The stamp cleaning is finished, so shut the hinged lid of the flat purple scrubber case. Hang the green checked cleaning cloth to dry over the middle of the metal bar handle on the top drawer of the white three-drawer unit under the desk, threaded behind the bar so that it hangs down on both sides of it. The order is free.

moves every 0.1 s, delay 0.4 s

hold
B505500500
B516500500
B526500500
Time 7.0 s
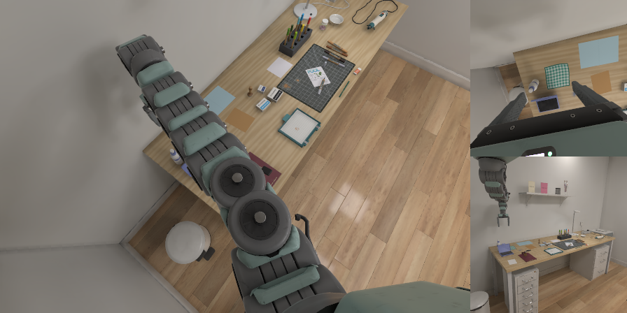C569 R437681362500600500561500579110e467594318

B526500500
B515500500
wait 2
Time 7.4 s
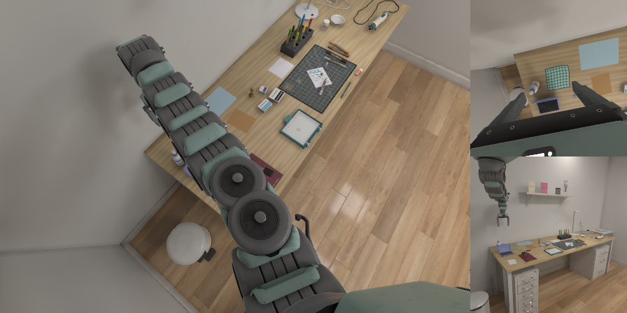C569 R437680362500600500561500579110e469594317

hold
hold
hold
R502501497500505500460
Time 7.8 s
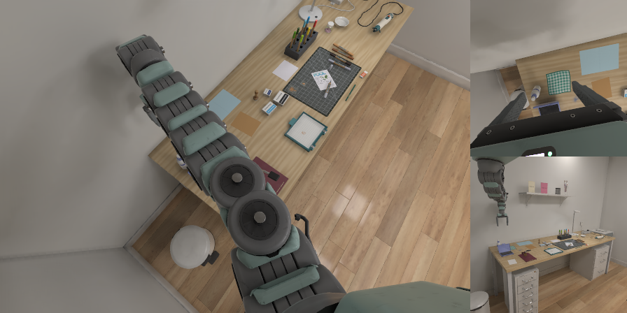C569 R436680362500600500561500579110e467594318

R504501494500510500460e509514495
R507504490499515500460e512512495
R507502490500518500500e513509494
R507502489500519500460e514503494
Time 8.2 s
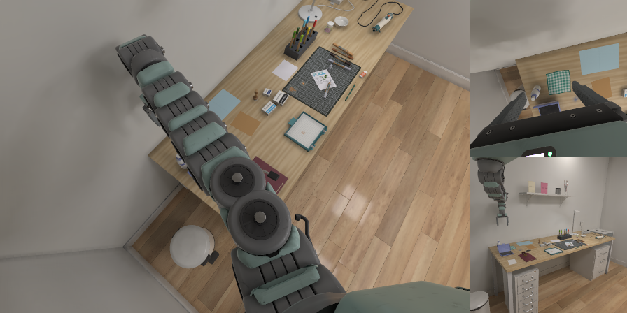C569 R437680362500600500562500579110e467594318

R507502489499519500460e514496496
R507502489499519500460e515488498
R508502488499518500460e514493498
R509501489500518500460e512504493
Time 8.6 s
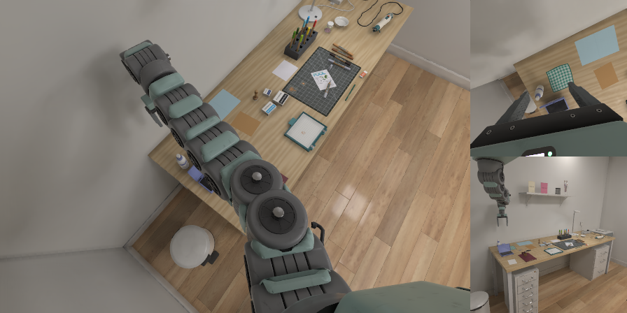C569 R439681358500600501578499562089e472600316

R508502489500519500460e509511489
R507502489500519500460e507511488
R506502489499519501461
R507502489499519500500
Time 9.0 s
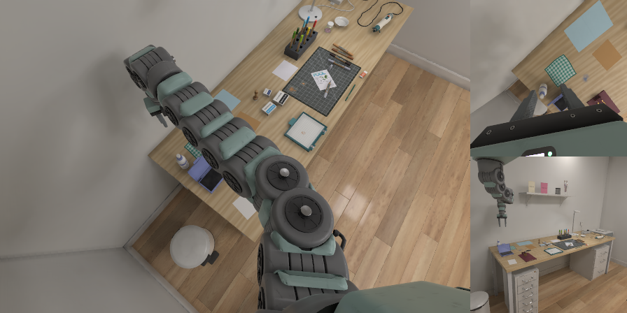C569 R442682354500600500592499538053e478597314

R507502489500519500500
R507502489500519500500e500514481
R508502489500519500500e496515481
R506502489500519500500e489517477
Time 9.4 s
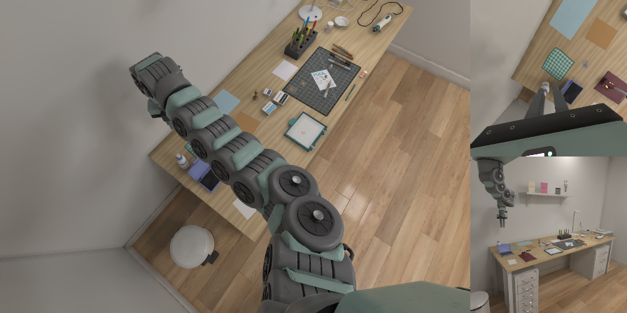C569 R445682349500600500599500510017e481602309

R508502490500519499500e480520474
R506503488499519499500e476521475
R507503488499519499500e480517480
R507502490500518499500e487511482
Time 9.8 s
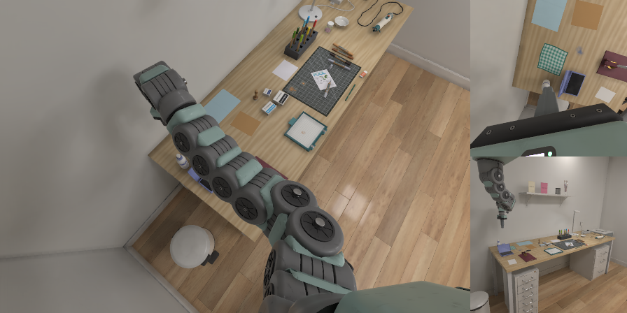C569 R448683344499600500598501481000e481608301

R507501491501516499500e491505485
R505502492500513499500
R503501495500509499500
R502500498500505499500
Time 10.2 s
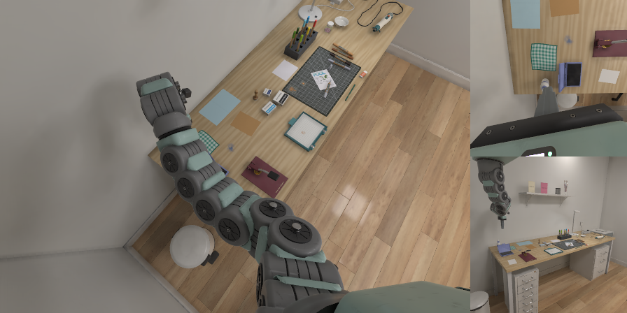C569 R451684339499600500589501454000e473616291

hold
hold
hold
R500501500
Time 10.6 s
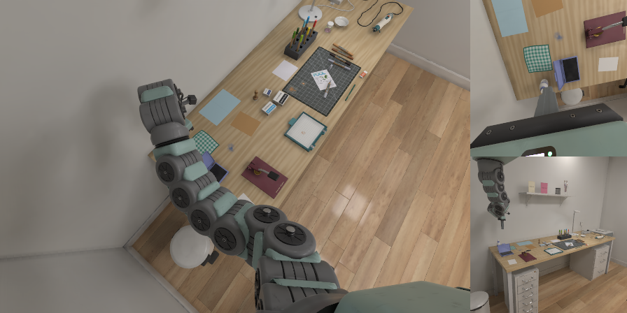C569 R454685336500600500579500439000e471618286

R500506500e501505500
R500513500e501512500
R500519500e501519500
R499523500e500523500
R500528500e501527499
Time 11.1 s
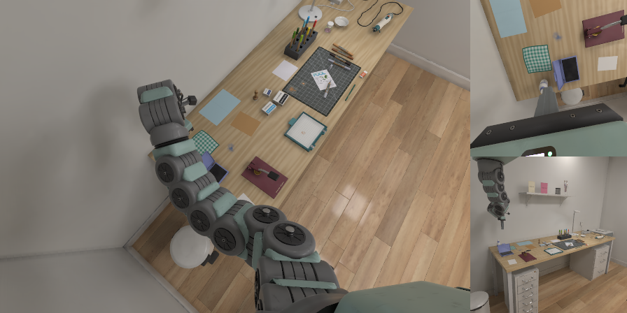C569 R454685336500600500579500439000e471618286

R500527500e501526499
R500523500e500523499
R500520500e500521499
R500521500e500522499
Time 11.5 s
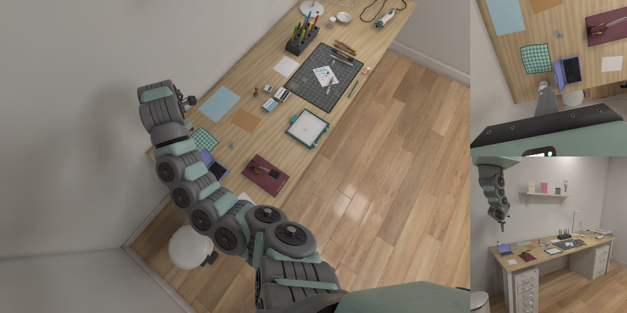C569 R454685336501600500579499439000e471616286

R500523500e500523500
R500522500e500522500
R500521500e500521499
R500520500e500520499
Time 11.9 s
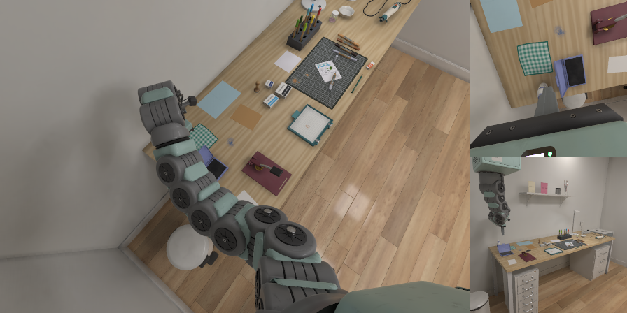C569 R454686336500600500579500439000e471617286

R500519500e500519499
R500515500e500516500
R500509500e500511500
hold
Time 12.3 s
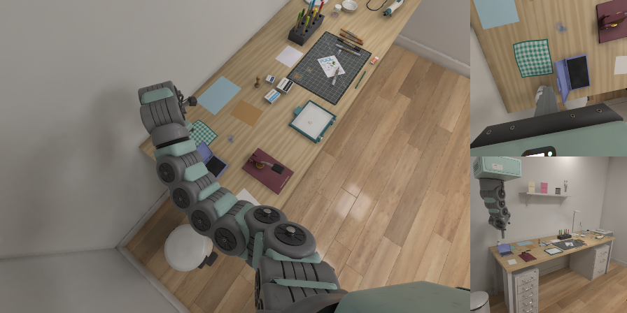C569 R454686336500600500579500439000e471618286

hold
hold
hold
hold
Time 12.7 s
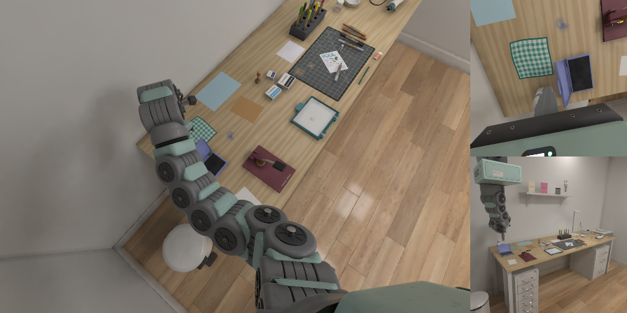C569 R454684336500600500579499439000e471617286

R499509500
R499519500
R502526498500500501500
R505527496
R513519489501499501500
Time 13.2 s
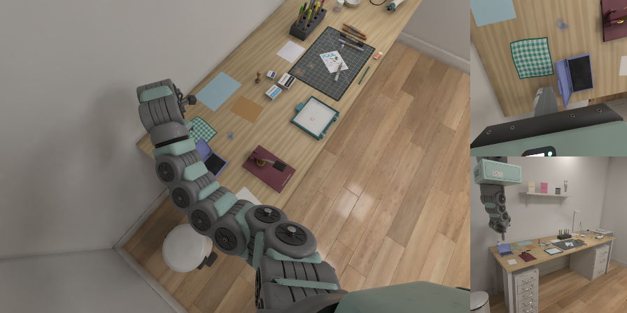C569 R454684336500600500579499439000e471617286

R520507484
R523501480
R525500481
R525500482
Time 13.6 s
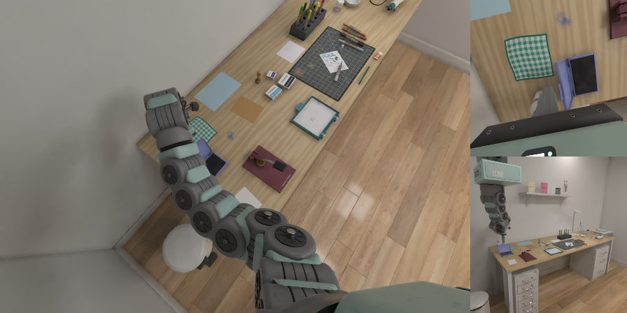C569 R454694336500600499579500439000e472623285

R524503481
R523508481
R521511483
R519516484
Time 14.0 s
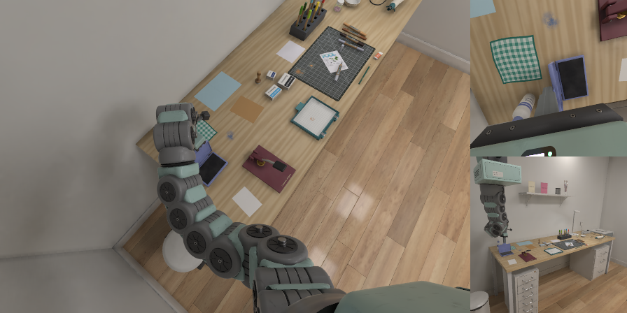C569 R464696328498600501580502440000e470627274

R518520486
R514522489
R511522492
R507520495
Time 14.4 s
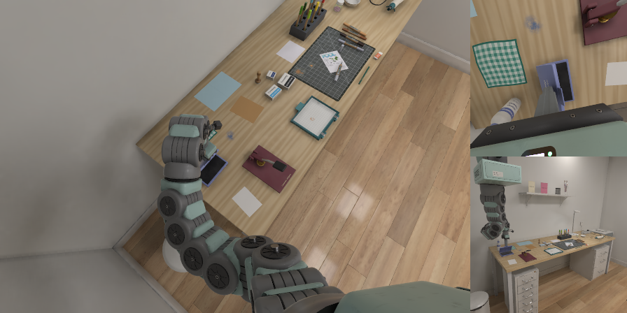C569 R474698321498600501580502440000e470631266

R504515497
R502510499
R501508499
hold
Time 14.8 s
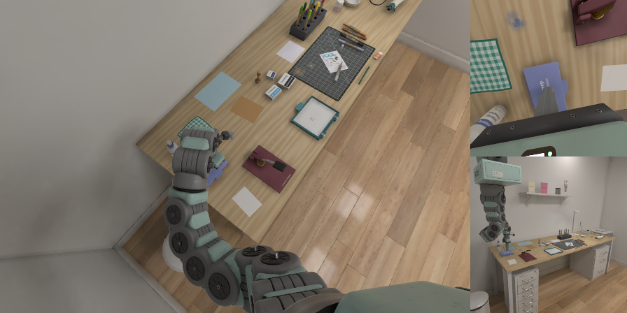C569 R480708316499600500580501440000e473637261

hold
R500494504
R499483509
R497473517
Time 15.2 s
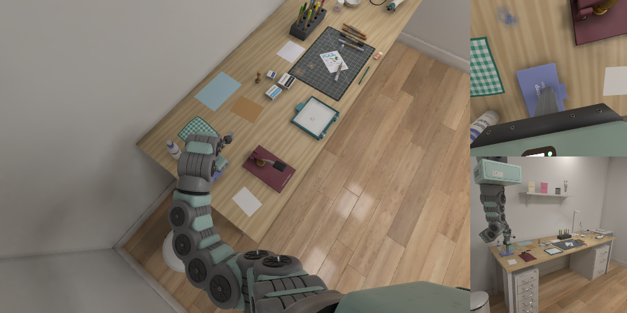C569 R481712315499600500580501440000e474640260

R496471523500502500540e498479525
R496479530500507500540e503480530
R496488535500513500540
R496496540500516500540
